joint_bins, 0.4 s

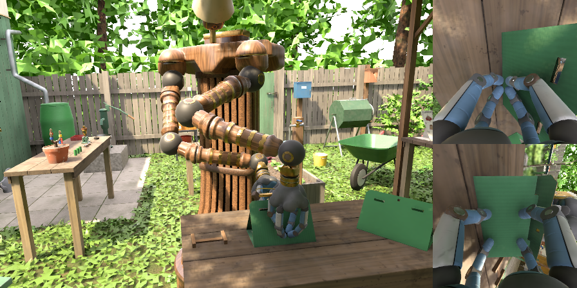R joints -28 50 -93 82 -11 -74 135, 427 497 59, 69 54 -48, 71 -35 62, 88, tips 0 -53 178, 54 0 179, 0 54 179, -54 1 178. L joints -13 76 107 101 -78 -80 -8, 513 563 51, -9 -7 -99, -12 -99 8, 13, tips 0 15 178, 18 0 179, 0 -17 179, -16 -3 178. Torso joints 384. Base. Camera 1403 843 552, -83 -51 -21, -52 86 -3

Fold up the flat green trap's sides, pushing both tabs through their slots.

124 127 128 118 119 133 134 117 128 126 129 128 128 128 128 128 128 128 128 129 124 127 131 135 136 132 123 23 128 129 128 128 128 128 128 128 128 127 129 129 128 128 128 128
